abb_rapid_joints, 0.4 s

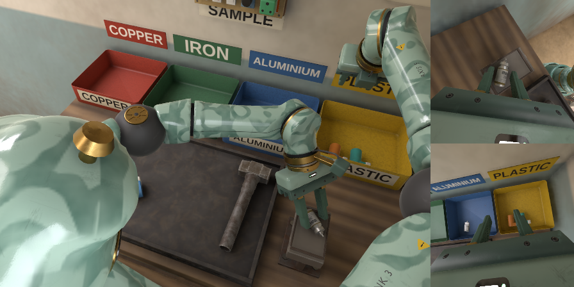R joints 120 25 -101 54 -108 82 -3, 736 -218 253, 50 7 -86, 16 -99 1, 48. L joints 102 -21 -97 41 -76 86 -96, 458 -234 103, -34 -46 -82, -80 60 0, 36. Torso joints 263. Base. Camera 86 -189 711, 58 29 -76, 45 -89 0
T_ROB_R: MoveAbsJ [120.4,24.5,-101.3,54.0,-108.5,82.2,-3.1], vmax, fine, tool0;
T_ROB_R: g_MoveTo 48.3;
T_ROB_L: MoveAbsJ [101.7,-21.1,-97.0,41.2,-75.7,85.6,-96.2], vmax, fine, tool0;
T_ROB_L: g_MoveTo 35.6;
Set_torso [263.1];
Set_base [0.0,0.0,0.0];

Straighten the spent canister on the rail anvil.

T_ROB_L: MoveAbsJ [101.3,-21.2,-97.2,41.3,-75.8,85.1,-95.9], vmax, fine, tool0;
Set_base [0.1,0.0,0.0];
